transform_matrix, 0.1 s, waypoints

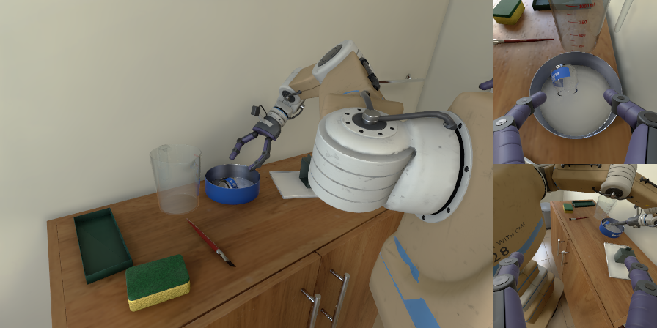R 318 -68 327, -28 84 -47, 92 37 12, 126, tips 0 -74 146, 0 74 147. L 428 470 87, -53 50 -69, 69 72 0, 74, tips 0 45 146, 0 -45 147. Camera -250 362 383, 90 13 -41, 16 -99 5
right matrix: -0.275 0.921 -0.277 0.318 0.404 0.372 0.836 -0.068 0.872 0.118 -0.475 0.327; gripper: 0.126; thumb: 0.000 -0.074 0.146; index: 0.000 0.074 0.147
left matrix: -0.495 0.691 -0.526 0.428 0.474 0.723 0.503 0.470 0.728 0.000 -0.685 0.087; gripper: 0.074; thumb: 0.000 0.045 0.146; index: 0.000 -0.045 0.147

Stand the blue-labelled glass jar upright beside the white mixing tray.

right matrix: -0.276 0.921 -0.276 0.318 0.404 0.372 0.836 -0.068 0.872 0.119 -0.475 0.327
left matrix: -0.533 0.666 -0.523 0.422 0.498 0.746 0.443 0.473 0.685 -0.024 -0.728 0.093; gripper: 0.065; thumb: 0.000 0.044 0.146; index: 0.000 -0.042 0.147
